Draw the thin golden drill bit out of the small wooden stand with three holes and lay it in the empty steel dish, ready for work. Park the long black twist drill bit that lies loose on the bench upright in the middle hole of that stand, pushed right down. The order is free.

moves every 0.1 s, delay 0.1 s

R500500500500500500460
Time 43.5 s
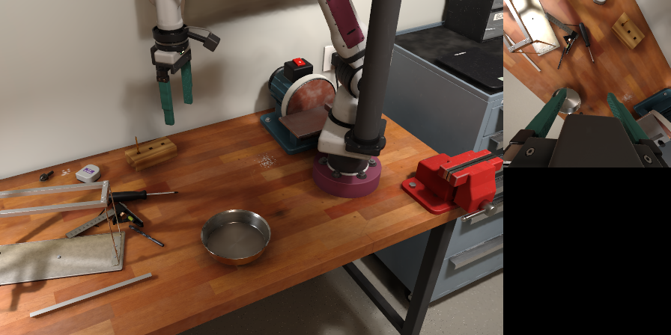C537 R462634476500600500532500595080

R499499502501501501460
R496498504501503504460
R493498508503507508467
R489500512505510511500
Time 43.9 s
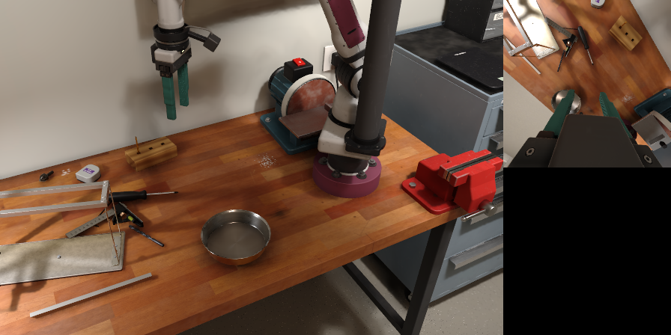C537 R461633477496600501535501594041

R485504517508513514500
R482509521510516517500
R480514523512517518500
R480518523512517517500
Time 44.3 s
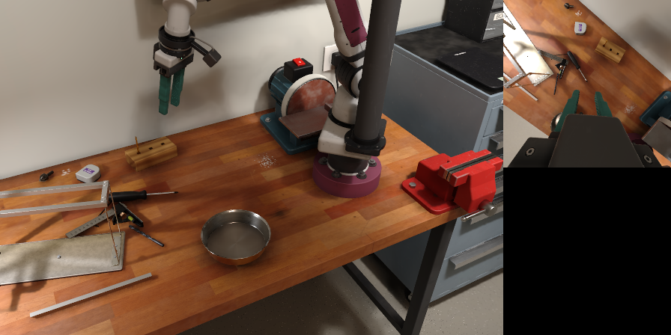C537 R454636484477596515553500585030

R480522523513517516500
R480525524514516516500
R478529524515516515500
R476533526517517514500
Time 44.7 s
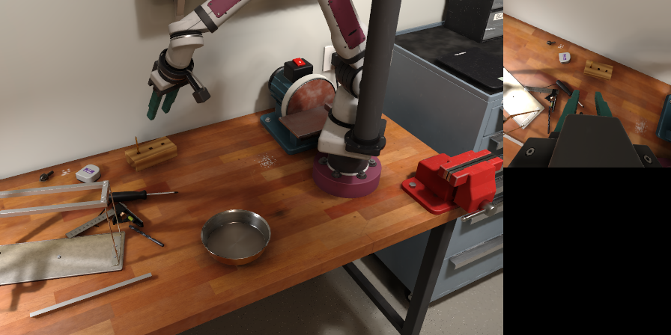C537 R446645494462584538571500570030

R475539529518517513500
R474544531518516512500
R475544530515514510500
R478540526511510507500
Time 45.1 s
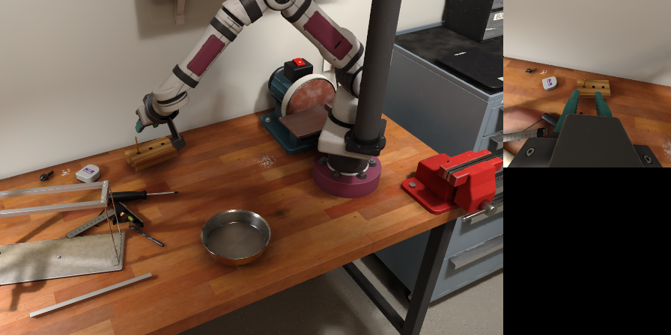C537 R435662505462565566586499551030

R483532520507505504500
R488524514
R493514509501500501500
hold
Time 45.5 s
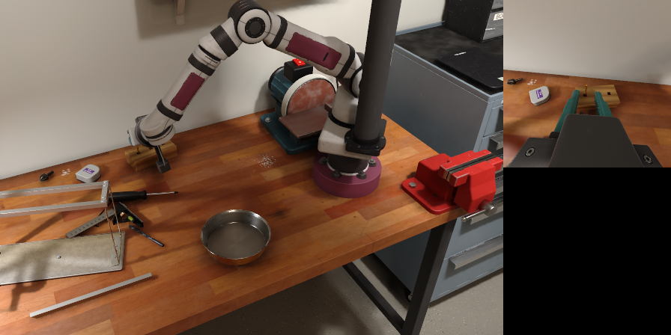C537 R429673512464558573590499544030

R499501501
hold
hold
R498504503
R497508507
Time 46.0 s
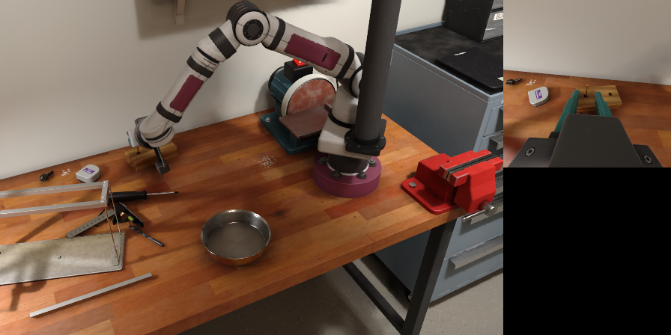C537 R428675513464558573589500545030

R495513510
R495516512
R495516511
R496514509
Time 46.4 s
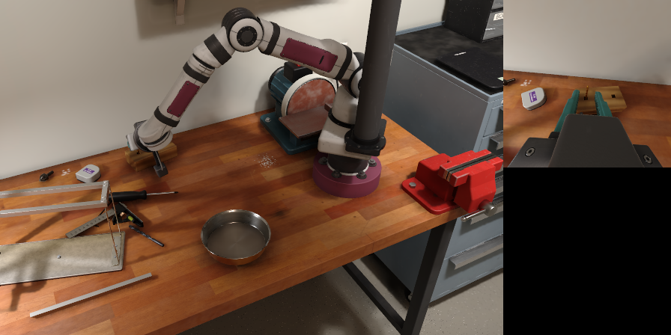C537 R426681517464558573590500545030

R497510507
R497507504
hold
R500501501
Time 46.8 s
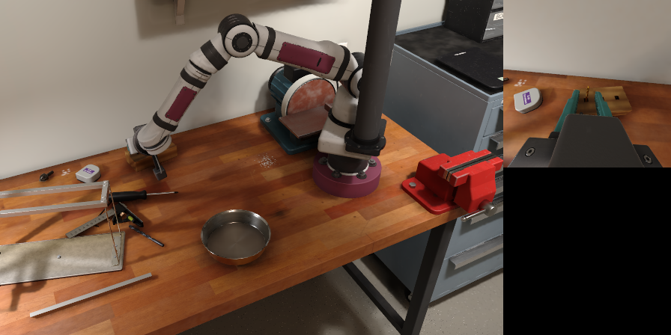C537 R424684520464558573589500545030

hold
R500500500500500500470
hold
hold
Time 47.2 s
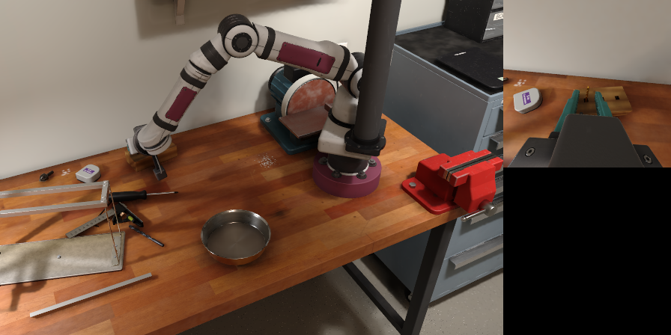C537 R424684520464558573589500545023

hold
hold
hold
hold
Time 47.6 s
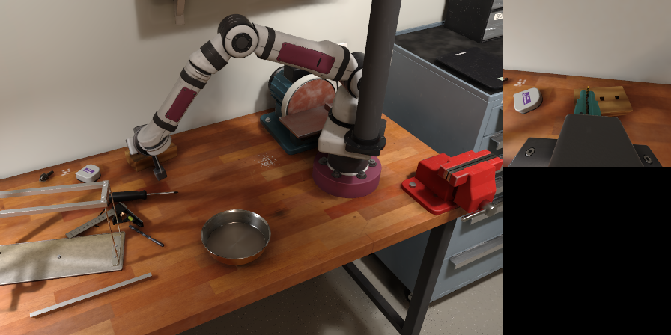C537 R424685520464558573589500545003

hold
R500495500
R500490500
R500483500
R501478499499499500500
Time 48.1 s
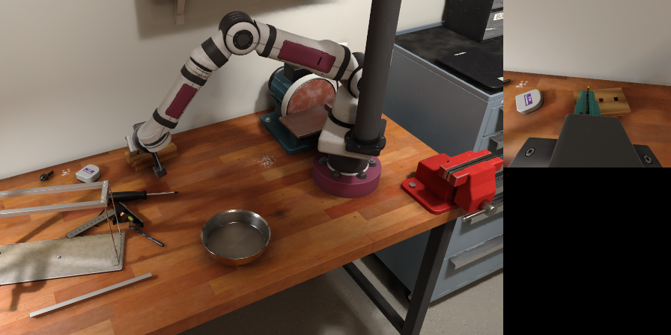C537 R424682520464558573589500545003

R509477489494495497500
R518479477489489494500
R524484469485485491500
R526491468483483488500
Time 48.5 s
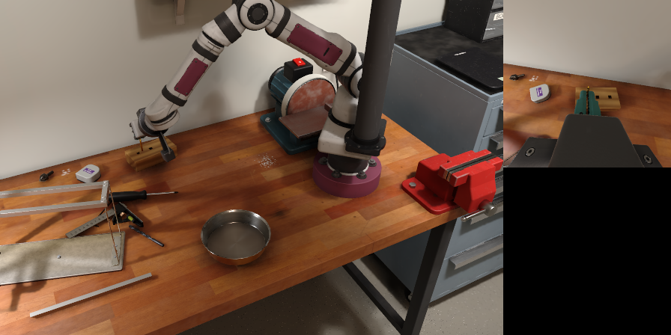C537 R429673514459567562584500554003

R526496468483482485500
R525498468483482484500
R523499469485483485500
R522500471486484486500
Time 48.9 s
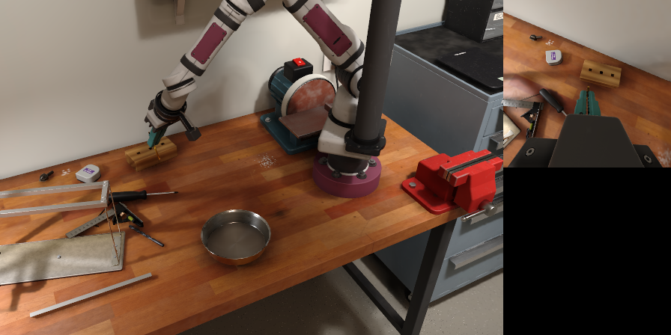C537 R440671501463586535568499574003

R521501473488484485500
R521501473489484485500
R523502471489484483500
R525503468489483481500
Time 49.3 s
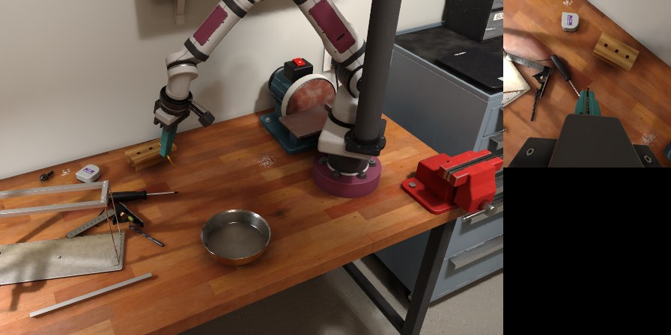C537 R449671490476596515549499587003

R526504466490482480500
R528504464491481479500
R529505463492481478500
R530506462494481478500
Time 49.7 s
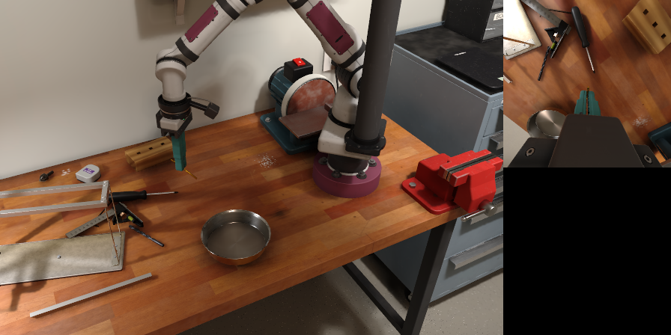C537 R461672477502600500526499597003

R531508461496481478500
R533509460497481478500
R536511457498481477500
R537513455499483478500
